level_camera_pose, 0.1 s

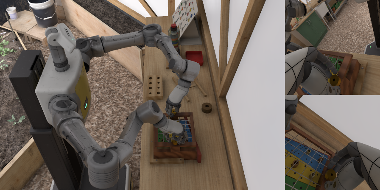R 68 1127 884, -1 100 -1, 100 1 -9, 29, tips 15 28 134, 26 73 135, 7 72 134, -11 47 60. L 78 1127 1068, 1 100 1, 64 -2 76, 28, tips 15 -28 134, 26 -73 136, 7 -72 134, -12 -47 60. Base. Camera 1268, -5 69 73, 100 7 0
R517782471499600499600501491029t500500500i500500500m500500500r500500500 L519782517501600501564498576028t500500500i500500500m500500500r500500500 B500500500

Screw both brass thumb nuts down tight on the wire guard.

R517782471499600500592501539029t500499500m500501501r500498505 L519782517501600500522500598030i500498500m500499500r500501506
